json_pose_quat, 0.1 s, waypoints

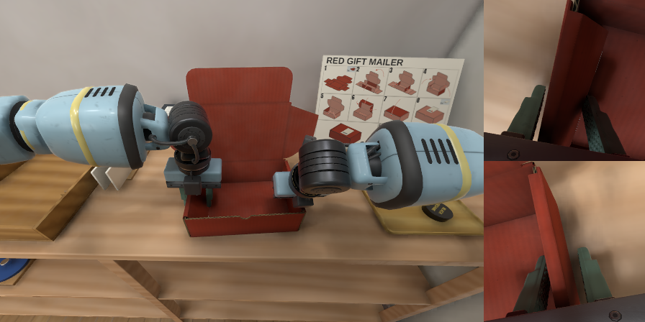R 525 -116 876, 47 3 -88, 5 -100 0, 30. L 495 112 882, -1 8 -100, 7 -99 -9, 42. Base. Head 1 41. Camera 216 1 1258, 75 1 -66, 1 -100 0
{"right": {"position": [0.525, -0.116, 0.876], "rotation": [0.007, -0.970, -0.024, -0.242], "gripper": 0.030}, "left": {"position": [0.495, 0.112, 0.882], "rotation": [0.043, -0.998, -0.037, 0.002], "gripper": 0.042}, "base": [0.000, 0.000, 0.000], "head": [0.013, 0.722]}

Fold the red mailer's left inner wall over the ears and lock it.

{"right": {"position": [0.528, -0.117, 0.869], "rotation": [0.004, -0.969, -0.019, -0.245]}, "left": {"position": [0.495, 0.124, 0.878], "rotation": [0.046, -0.998, -0.037, 0.003], "gripper": 0.001}, "head": [0.009, 0.713]}
